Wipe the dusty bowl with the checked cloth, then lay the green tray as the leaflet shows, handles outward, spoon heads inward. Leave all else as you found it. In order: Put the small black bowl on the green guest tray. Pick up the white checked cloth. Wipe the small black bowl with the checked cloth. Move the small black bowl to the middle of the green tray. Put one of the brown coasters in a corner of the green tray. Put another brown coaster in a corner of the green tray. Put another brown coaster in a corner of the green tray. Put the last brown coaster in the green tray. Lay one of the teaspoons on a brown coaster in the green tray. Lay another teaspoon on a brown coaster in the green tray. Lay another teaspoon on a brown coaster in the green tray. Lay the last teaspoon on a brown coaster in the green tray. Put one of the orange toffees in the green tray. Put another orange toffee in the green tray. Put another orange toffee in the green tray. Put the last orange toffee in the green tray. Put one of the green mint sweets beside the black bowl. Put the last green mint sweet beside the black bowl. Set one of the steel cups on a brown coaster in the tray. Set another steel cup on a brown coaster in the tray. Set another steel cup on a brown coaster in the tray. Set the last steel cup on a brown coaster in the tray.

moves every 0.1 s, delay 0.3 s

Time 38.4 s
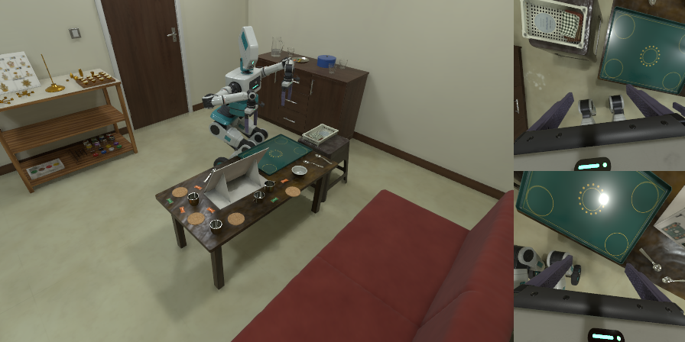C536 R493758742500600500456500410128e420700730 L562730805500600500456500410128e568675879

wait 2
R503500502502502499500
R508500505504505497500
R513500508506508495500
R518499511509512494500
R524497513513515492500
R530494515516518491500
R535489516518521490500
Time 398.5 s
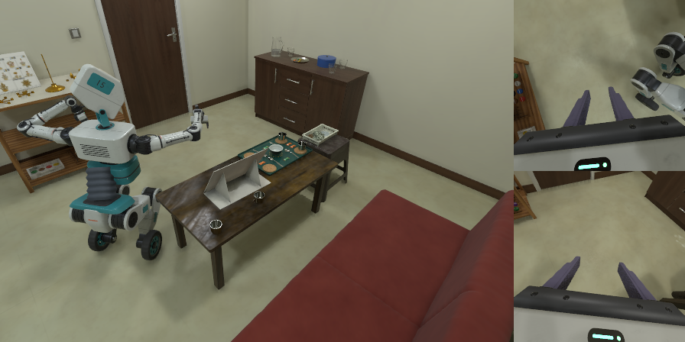C536 R379777778488577563598500519092e397726661 L205757699521596516562500422045e142719638

R501500499 B448497547
B452498544
B457498540
L500500501 B461499535
B466499531
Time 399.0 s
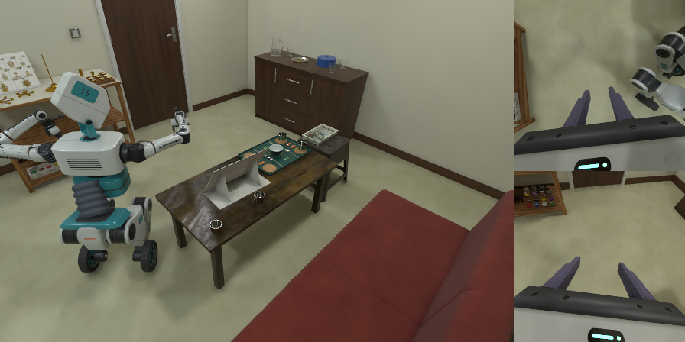C536 R347777765477577560593500536092e384726652 L189756657518596520575500433045e137719581

B470500527
B475500522
R501500500 B481500517
R502501500500501500500 L501500501 B486499512
B491500508
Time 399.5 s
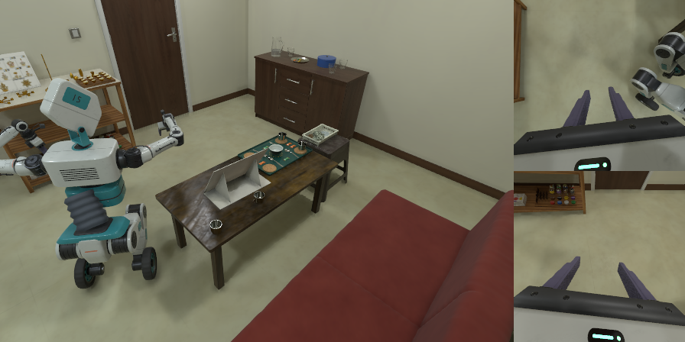C536 R325777753470577557588500547092e377726646 L182756626515596522582500443045e140719548

hold
hold
hold
hold
hold
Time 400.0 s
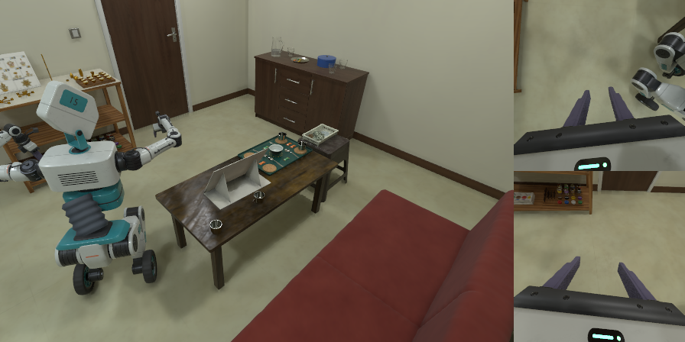C536 R320777749469577556587500549092e376726644 L181756618514596522584500446045e141719540

R520491483500504500500
R541483466500507500500
R549479459500508500500
R546481458499508500500
R545480457499508500500
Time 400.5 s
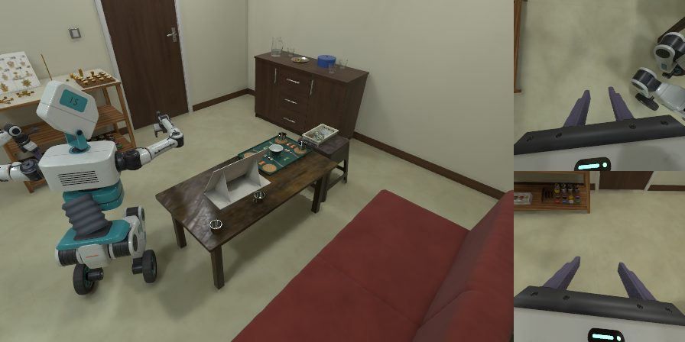C536 R329773742472576558590499544092e385724637 L181756618514597522584500446045e141719540

R545480457500508500500
R545481456499508500500
R545482456499508500500
R545481457499508500500
R546480459499508500500
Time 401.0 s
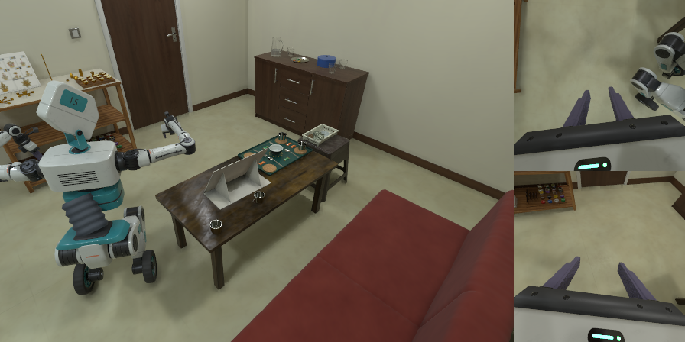C536 R353763718481576562596499530092e405721612 L181756618514597522584500446045e141719540

R549479464499508500500
R552478469499509500500e508502460
R555477473499511500500e505504466
R557476475499512500500e503504472
R557476474500511500500e500505475
